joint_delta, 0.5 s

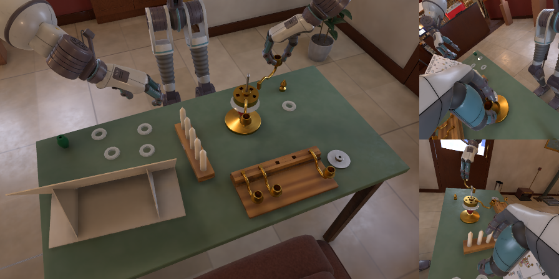R joints 124 66 -136 109 -44 40 136, 535 -264 262, -28 17 -94, 49 87 1, 64, tips 22 16 153, 33 100 155, 9 100 154. L joints 99 66 -103 116 117 -58 -62, 496 221 260, -4 2 -100, 17 98 1, 17, tips 21 -38 153, 35 -75 155, 9 -74 154. Torso joints 550. Base. Camera 1267 -291 941, -58 20 -79, 32 95 0

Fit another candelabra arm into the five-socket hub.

R497499499499500499499499t500500500i500500500 L482502491524497493469485t504478493i497513495m499510496 T501 B500500500
